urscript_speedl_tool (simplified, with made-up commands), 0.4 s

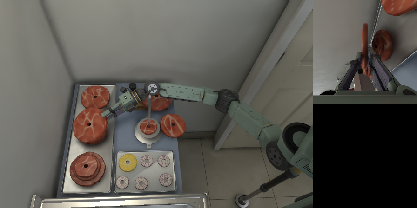R -190 980 568, -84 29 -45, 26 96 14, 15. Base. Camera 1089, 4 84 54, 100 -4 0

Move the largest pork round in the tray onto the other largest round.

speedl(in_tool([-0.019, 0.000, -0.194, 0.16, 0.36, 0.05]), a=5)
rq_move(233)
set_base([0.000, 0.000, 0.000])
